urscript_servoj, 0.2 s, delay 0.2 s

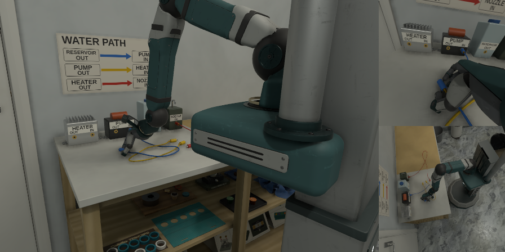R joints -5 57 114 -39 47, 617 82 -3, 28 47 -84, 85 -52 0, 22, tips 17 21 106, 17 73 107, 6 43 74. Torso joints 670. Base. Camera -191 512 338, 69 -68 -25, -70 -72 2
servoj([-0.0831, 0.9907, 1.9965, -0.6849, 0.8283])
rq_move(197)
set_thumb([0.017, 0.021, 0.106])
set_index([0.017, 0.073, 0.107])
set_middle([0.006, 0.043, 0.074])
set_torso([0.670])
set_base([0.000, 0.000, 0.0000])

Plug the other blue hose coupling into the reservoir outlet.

servoj([-0.0812, 0.9958, 1.9930, -0.6859, 0.8269])
rq_move(215)
set_thumb([0.017, 0.026, 0.106])
set_index([0.017, 0.067, 0.107])
set_middle([0.006, 0.043, 0.073])
set_base([0.000, 0.000, 0.0001])
